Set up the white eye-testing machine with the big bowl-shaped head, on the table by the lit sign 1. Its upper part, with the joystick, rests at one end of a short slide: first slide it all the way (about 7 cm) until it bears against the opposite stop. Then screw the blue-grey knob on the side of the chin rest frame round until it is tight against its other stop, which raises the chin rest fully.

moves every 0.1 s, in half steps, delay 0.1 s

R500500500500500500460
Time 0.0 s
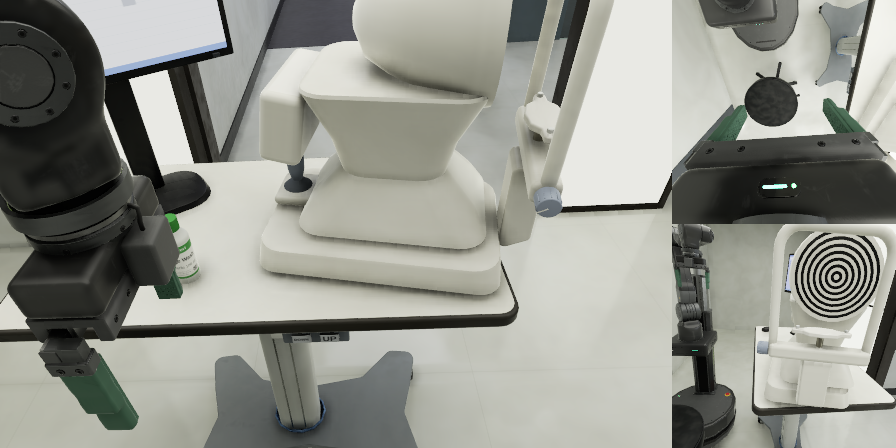C538 R456574309500600500501500600110e376511264

R494512521506504506460
R485532553518508517460
R481544573526512523500
R479544578529514524460
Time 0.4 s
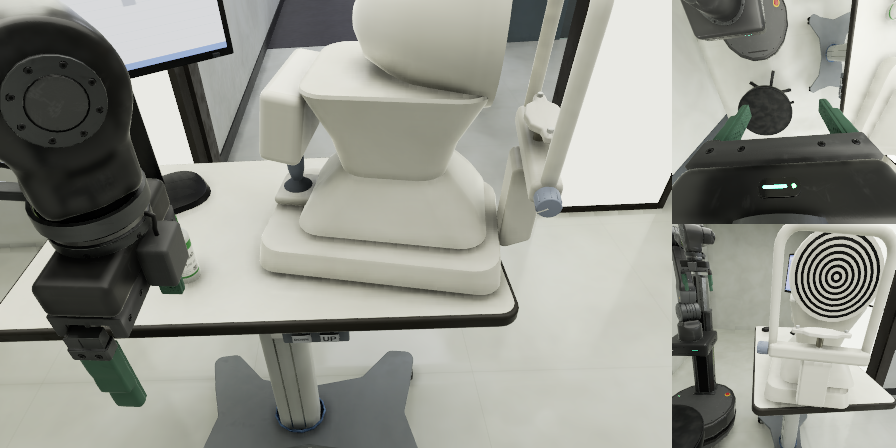C538 R454579316492599508505492600088e378511266

R476538575529514524500
R474534571527514525500
R473530567527514525500
R475528567529516524500
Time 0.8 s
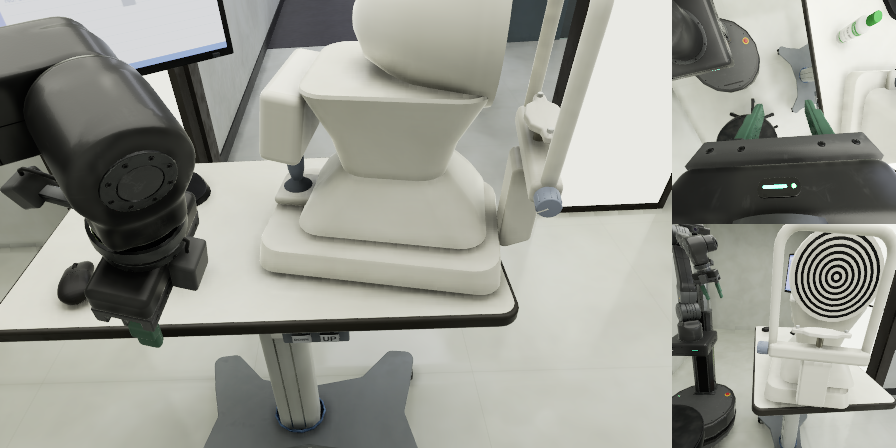C538 R449587332476593529519475595058e383510270

R476522564528518523500
R478520562528518523500
R477518560526518523500
R481514559526518523500
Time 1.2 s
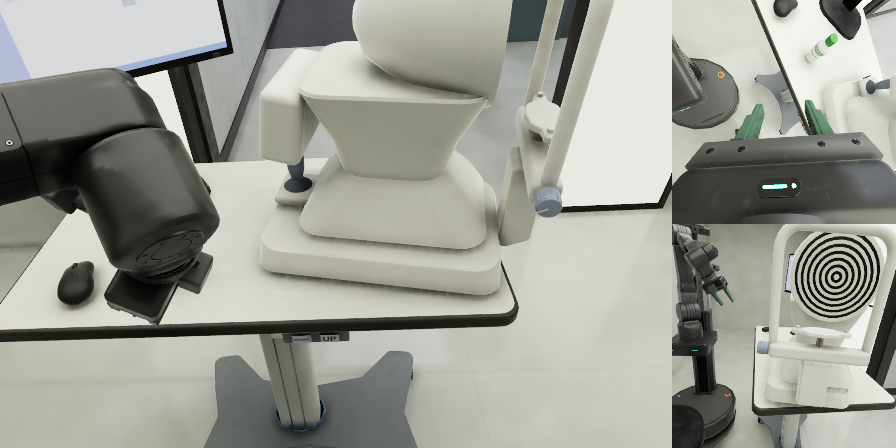C538 R444592346467580550536461585058e387510274

R485512557526520523500
R487510557526520523500
R489510556526520523500
R492508555526520523500
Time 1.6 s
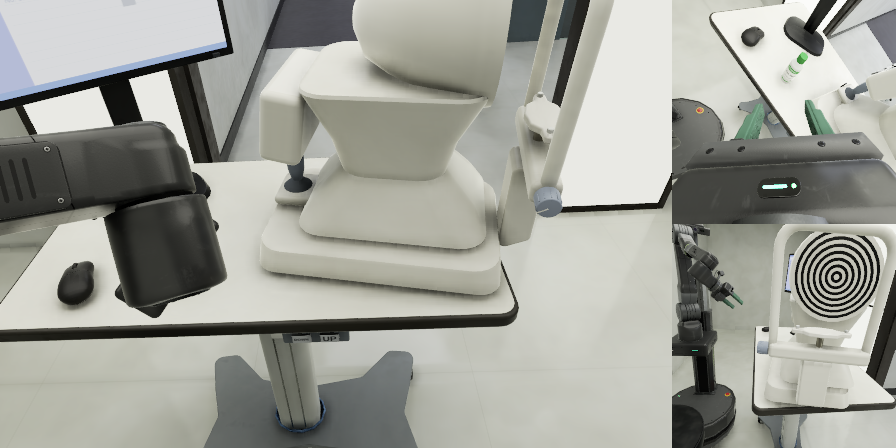C538 R440595359463562569554454570058e392510277

R496506554524522524500
R501506554524522522500
R502508554524522522500
R507508554524522522500
